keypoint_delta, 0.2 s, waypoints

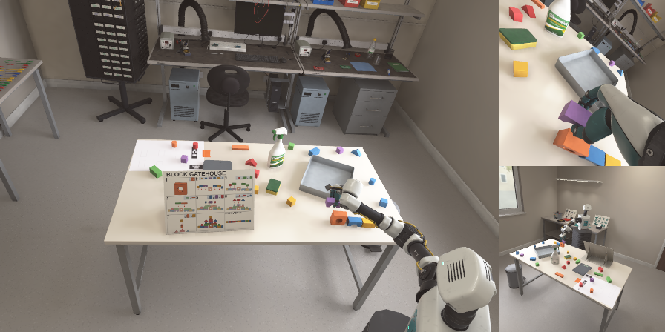R 539 1139 1151, 0 100 0, 3 0 100, 31, tips 15 23 124, 24 68 126, 7 68 125, -10 42 56, -22 42 51. Base. Camera 1256, 6 63 77, 100 -10 0

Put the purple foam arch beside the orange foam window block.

R465524476501501514499501484t501512497i500493498m500495498r500499501l501500500 B500500500
